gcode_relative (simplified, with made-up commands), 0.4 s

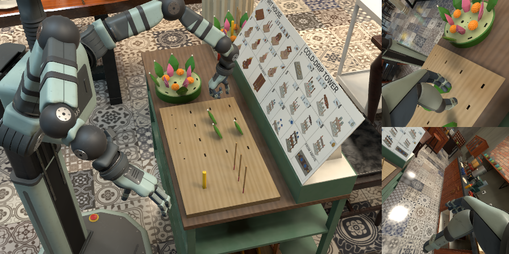R 443 -330 438, 0 0 -100, 100 0 0, 81, tips 13 -10 103, 18 89 104, 3 90 105, -11 90 102. L 480 457 136, 38 12 -92, 87 28 40, 24, tips 12 -21 104, 19 -58 105, 5 -57 105, -8 -34 55. Base. Camera 695 -876 1214, -19 71 -68, 97 24 -2

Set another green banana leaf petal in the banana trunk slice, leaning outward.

T1 G91 G1 X0.1 Y-0.4 Z-0.1
T2 G91 G1 X35.9 Y-77.4 Z-12.1 A0.4 B-0.1 C5.7 S24.2
